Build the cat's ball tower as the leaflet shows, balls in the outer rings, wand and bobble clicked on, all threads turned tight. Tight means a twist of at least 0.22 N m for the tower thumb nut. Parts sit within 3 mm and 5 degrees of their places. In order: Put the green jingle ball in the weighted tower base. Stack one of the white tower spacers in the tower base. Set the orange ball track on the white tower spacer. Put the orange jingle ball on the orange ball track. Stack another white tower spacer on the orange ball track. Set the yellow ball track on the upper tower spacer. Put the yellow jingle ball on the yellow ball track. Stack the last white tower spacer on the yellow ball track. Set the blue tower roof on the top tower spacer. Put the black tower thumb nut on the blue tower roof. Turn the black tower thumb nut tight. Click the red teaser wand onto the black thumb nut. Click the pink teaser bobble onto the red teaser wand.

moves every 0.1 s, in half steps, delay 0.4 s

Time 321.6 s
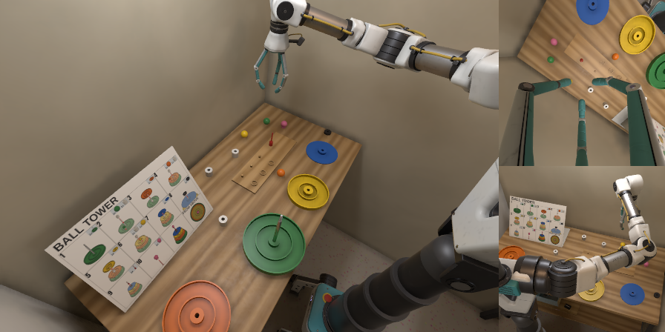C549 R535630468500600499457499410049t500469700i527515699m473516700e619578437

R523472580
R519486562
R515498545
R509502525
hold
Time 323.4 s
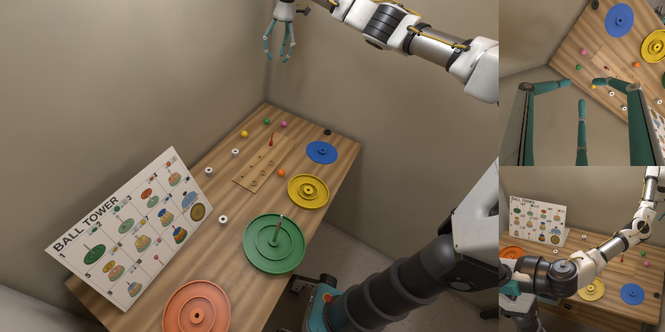C549 R543620502500600500457500410049t500469700i527515699m473516700e605563434

R503502493
R503508493e490508495
R502520492e487522494
R503530493e487538494
R503540493e485548491
R503550493e484556494
R503558493e486562493
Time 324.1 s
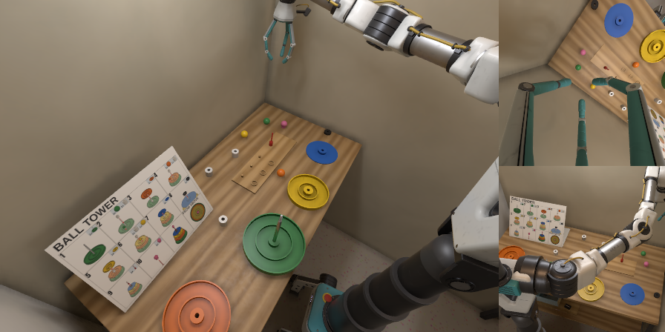C549 R543621502500600500457500410049t500469700i527515699m473516700e606564435

R503570493e486568493
R503568493e486568493
R503566493e487566494
R503558493e487564494
R503558493e488562496
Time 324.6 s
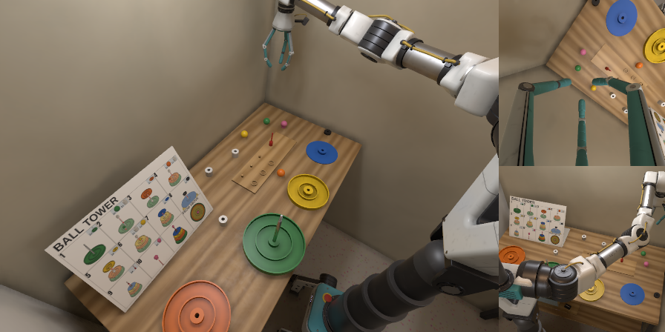C549 R543630502500600500457500410049t500469700i527515699m473516700e605574434

R503560493e488564496
R503562493e488564496
R503560493e489560498
R503552493e489554498
R503548493e490550499
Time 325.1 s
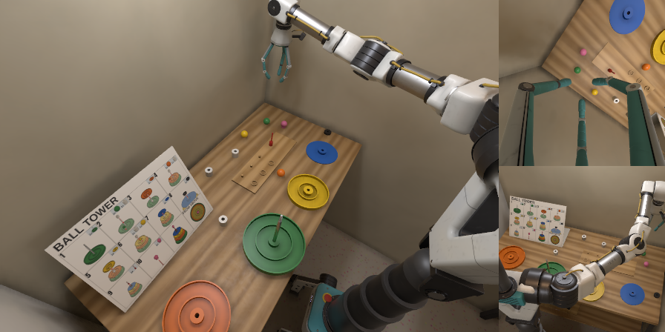C549 R543643502500600500457500410049t500469700i527515699m473516700e605588434

R504544495e490548499
R502546496e490550499
R502548496e491554501
R501554494e491560501
R503552493e492560503
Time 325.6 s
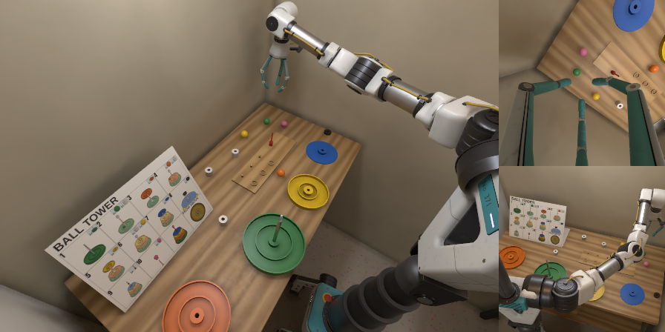C549 R543654502500600500457500410049t500469700i527515699m473516700e604601434

R503552493e492558503
R503550493e492554503
R501544494e492548503
R502542496e492548503
R502540496e493548504
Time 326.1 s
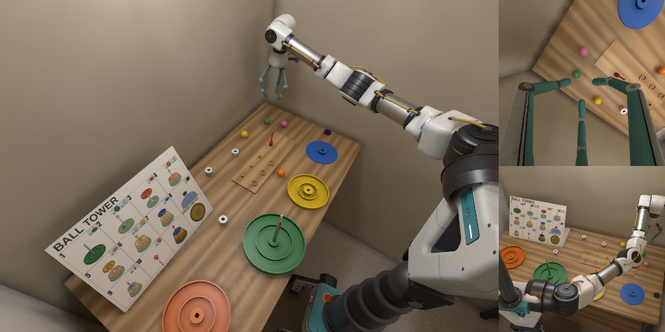C549 R543664502500600500457500410049t500469700i527515699m473516700e604613435

R501542494e493552504
R501546494e494554506
R501548494e494556506
R502544496e494554506
R504544495e495554508
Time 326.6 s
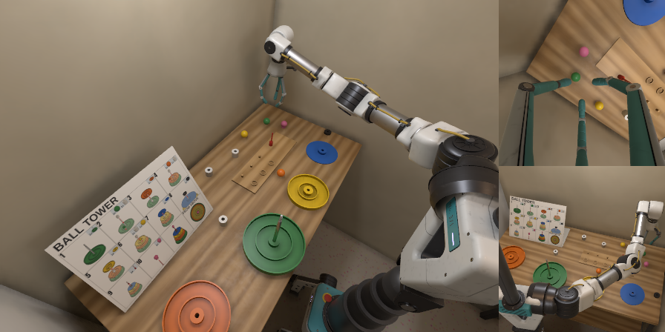C549 R543675502500600500457500410049t500469700i527515699m473516700e605624436

R504540495e495554508
R504544495e495556508
R502542496e494556509
R501542494e495558510
R501536494e495556510
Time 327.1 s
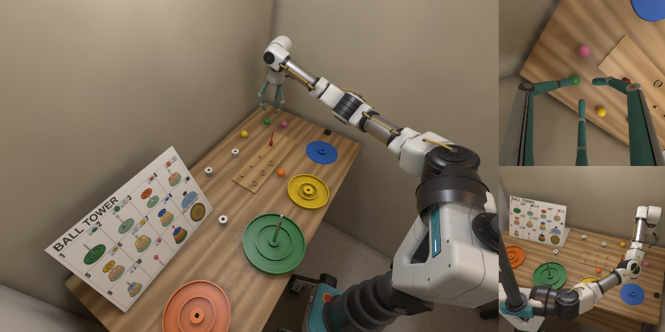C549 R543684502500600500457500410049t500469700i527515699m473516700e606636437

R501526494e495550510
R502514496e493534507
hold
hold
hold
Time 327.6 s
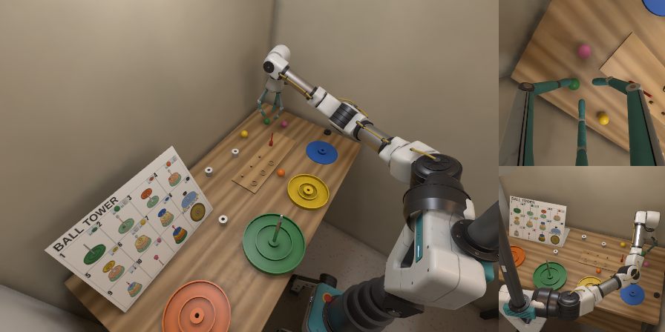C549 R543693502500600500457500410049t500469700i527515699m473516700e606648439

hold
hold
R492508510
R484518523
R478532529
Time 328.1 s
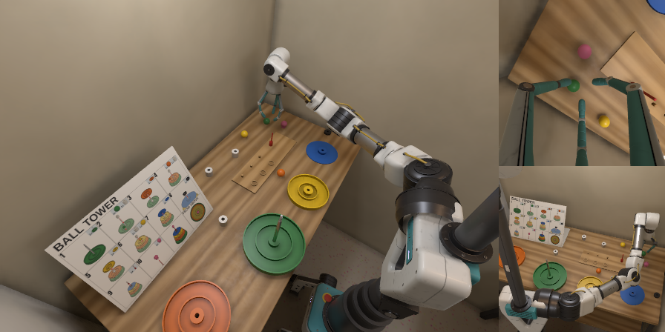C549 R543695502500600500457500410049t500469700i527515699m473516700e606652440

R483540525
R491544515
R497542507
R499536498503500501500
R501528497
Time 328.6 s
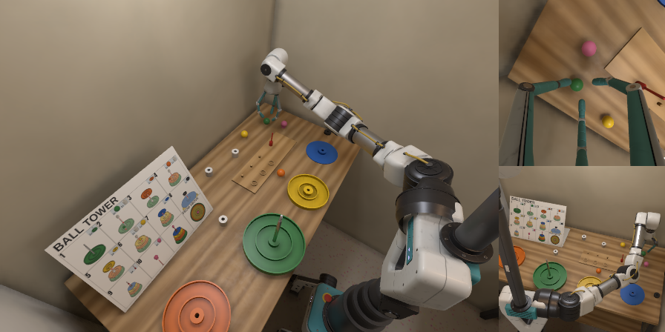C549 R541698505500600499457499410049t500469700i527515699m473516700e602650439

R502516496
hold
hold
hold
hold
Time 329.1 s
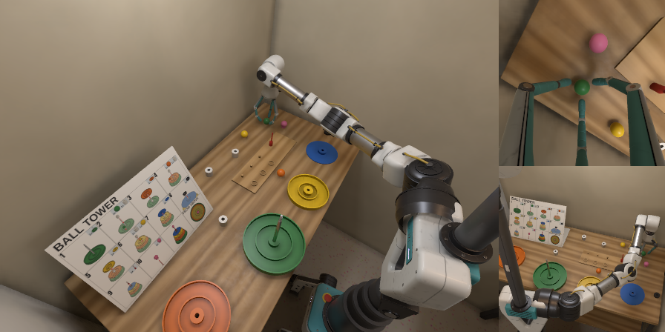C549 R540706507500600500457500410049t500469700i527515699m473516700e599652438

hold
hold
R502498496
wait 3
Rt500503500i498499500m503499500
Rt500505500i496498500m504497500
Rt500505500i496498500m504497500
Rt500505500i496498500m504497500
Rt500505500i496498500m504498500
Rt500505500i496498500m505498500
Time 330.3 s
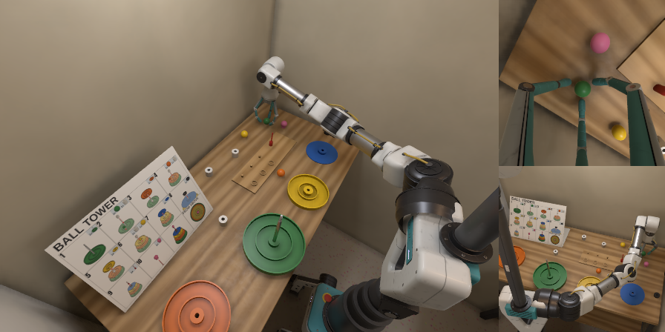C549 R540708508500600500457500410048t500469700i527515699m474515700e599652438

Rt500505500i496498500m505498500
Rt500503499i496497499m504497499
Rt500509497i488493496m512493496
Rt500515494i480488492m520488492
R501494494t500516495i479488492m521488492
